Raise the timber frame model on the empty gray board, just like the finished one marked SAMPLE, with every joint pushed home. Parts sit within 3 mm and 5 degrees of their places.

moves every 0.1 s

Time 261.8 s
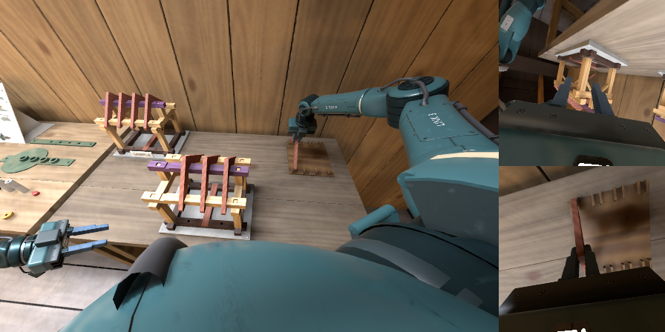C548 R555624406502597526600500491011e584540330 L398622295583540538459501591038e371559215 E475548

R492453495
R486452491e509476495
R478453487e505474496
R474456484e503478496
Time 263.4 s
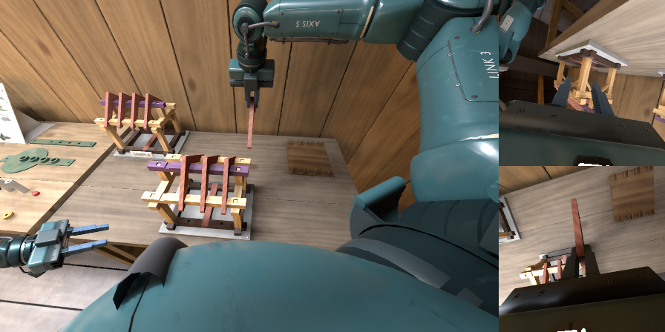C548 R500563372502597526600500491011e571509330 L398622295583540538459501591038e371559215 E475548

R457480474
R457482474e465484499
R457484474e463484497
R456487473
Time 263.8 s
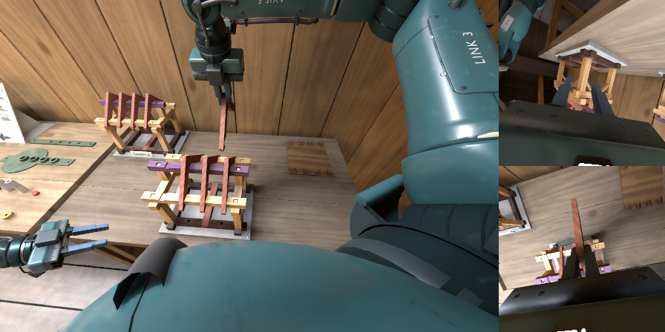C548 R481555360503597526600500491011e555502330 L398622295583540538459501591038e371559215 E475548

R455490473
R455493473500500500500
R455498472
R455503472
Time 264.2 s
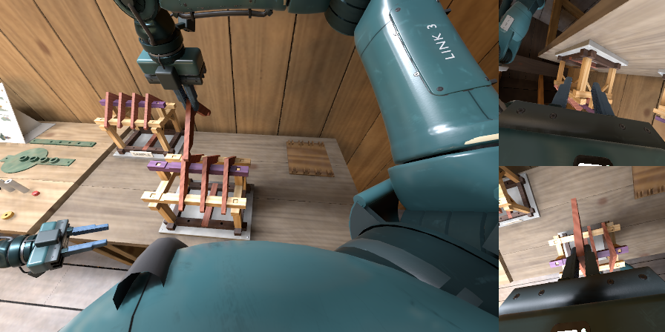C548 R461553348503597525600499491011e537499327 L398622295583540538459501591038e371559215 E475548

R456510474
R458518475
R463529478
R470537482
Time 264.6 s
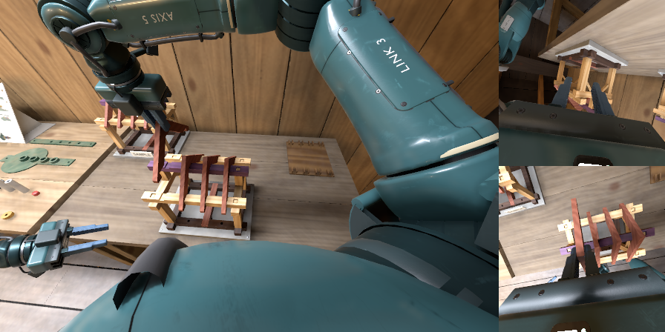C548 R444563337503597525600499491011e520503324 L398622295583540538459501591038e371559215 E475548

R480542488
R489542493
R495531497
R498517499
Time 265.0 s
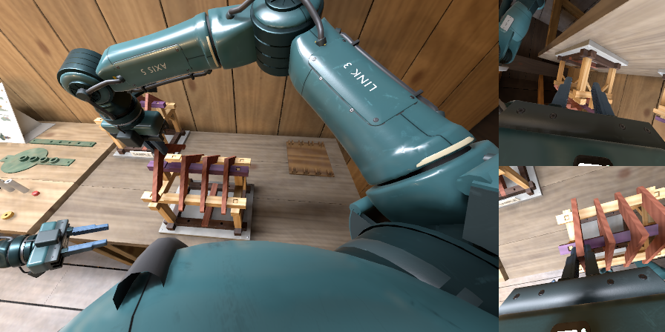C548 R439578335503597525600500491011e512511323 L398622295583540538459501591038e371559215 E475548

R500507500
hold
hold
hold
R499504499
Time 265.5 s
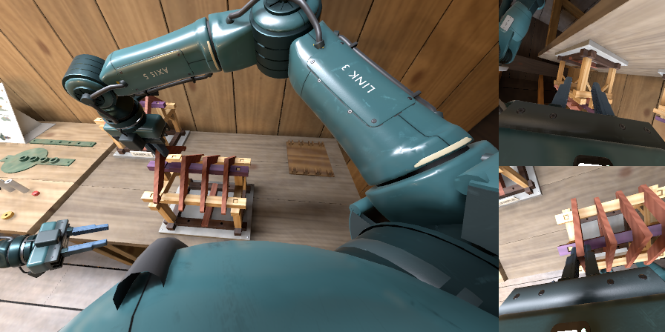C548 R439579335502597525600500491011e512512324 L398622295583540538459501591038e371559215 E475548

R499509499
R499512500
R500511501
R500510500e499502500
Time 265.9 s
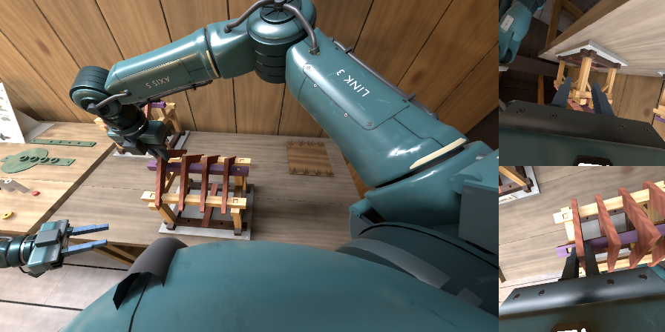C548 R439584334503597525600500491011e511514324 L398622295583540538459501591038e371559215 E475548

R500508500e499500499
R500506500
R500505500
R500506500
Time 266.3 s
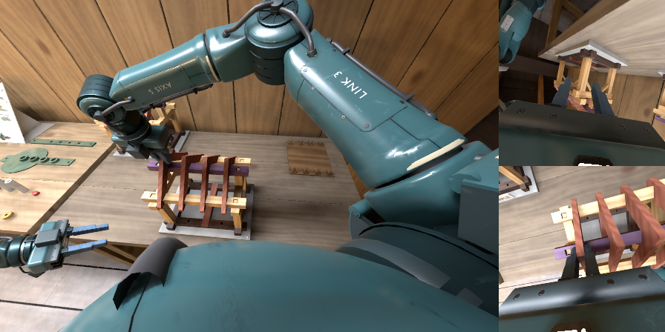C548 R439587335502597525600500491011e511514324 L398622295583540538459501591038e371559215 E475548

R500507500501499500500
R500506500
R500503500500500500500
hold
hold
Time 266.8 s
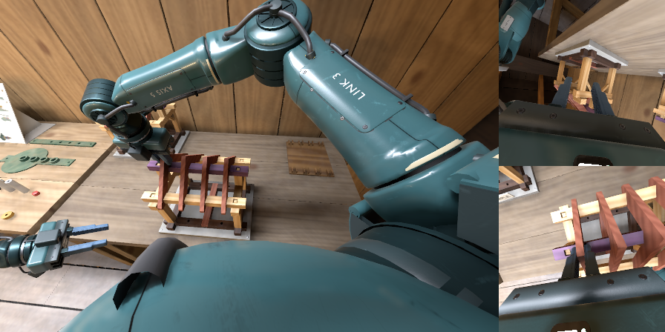C548 R439588335502597526600500492011e511515324 L398622295583540538459501591038e371559215 E475548

R500501500500500500515
R500500500
hold
hold
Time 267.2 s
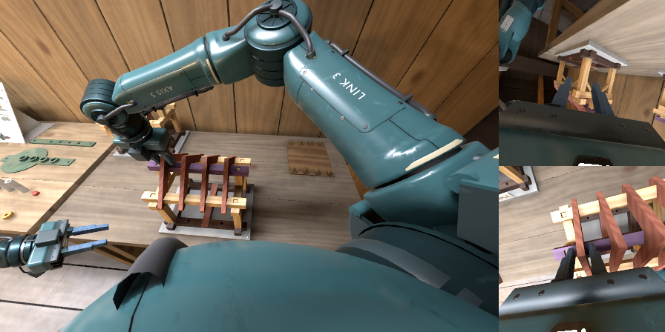C548 R439588334502597526600500492026e511515324 L398622295583540538459501591038e371559215 E475548

hold
hold
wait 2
R500495499
R500488498
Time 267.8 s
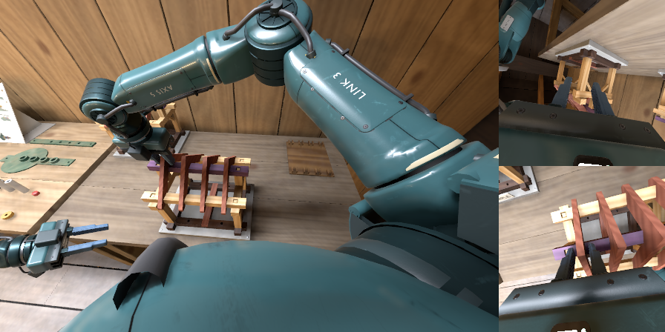C548 R439587334502597526600500492026e511514324 L398622295583540538459501591038e371559215 E475548

R500475497
R500464496
R500455497
R500453499500500500540
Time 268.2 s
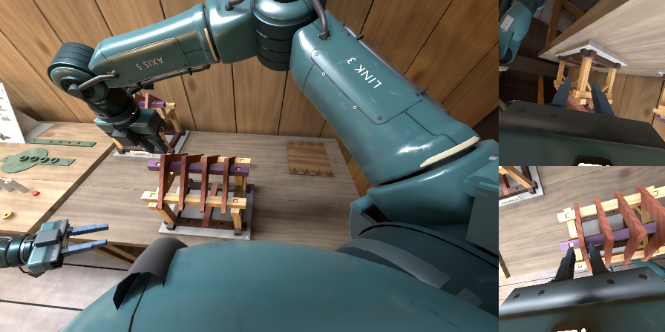C548 R439573333502597526600500492026e513507322 L398622295583540538459501591038e371559215 E475548

R500459501500500500540
R500468502500500500540
R500478502500500499540
R500486502500500499540
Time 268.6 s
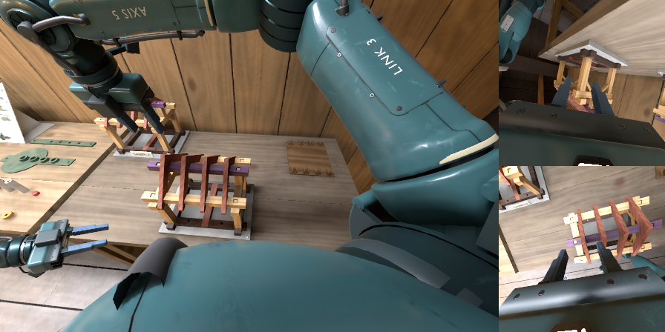C548 R439558334502597526600500492059e513502320 L398622295583540538459501591038e371559215 E475548

R500496502500500500540
R500503502500500500540
R500504502500501500533
hold
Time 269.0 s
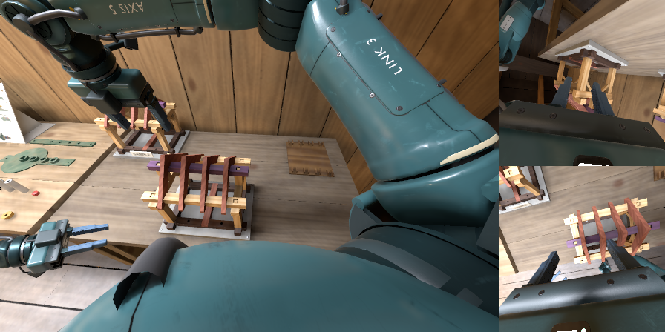C548 R439558334502597526600500492091e513502320 L398622295583540538459501591038e371559215 E475548

R500500500500500500500
hold
hold
hold
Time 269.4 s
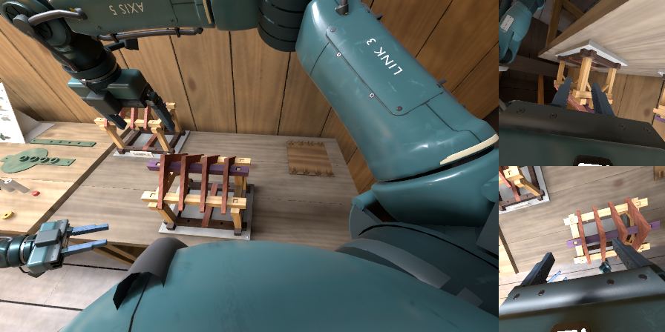C548 R439558334502597526600500492110e513502320 L398622295583540538459501591038e371559215 E475548

hold
hold
hold
hold
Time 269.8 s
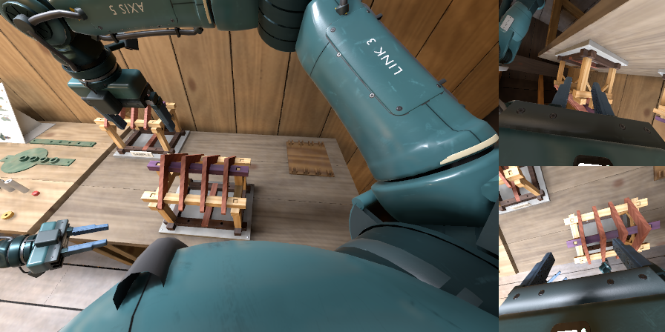C548 R439558334502597526600500492110e513502320 L398622295583540538459501591038e371559215 E475548

hold
hold
hold
hold
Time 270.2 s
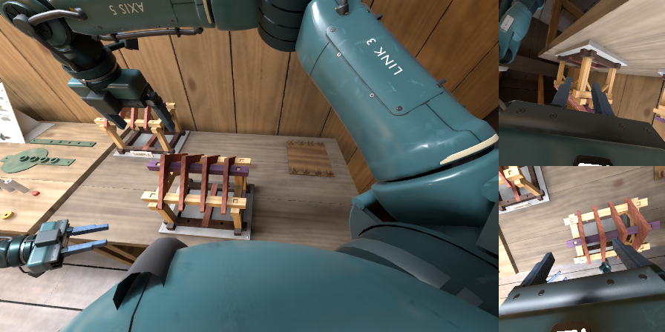C548 R439558334502597526600500492110e513502320 L398622295583540538459501591038e371559215 E475548

done
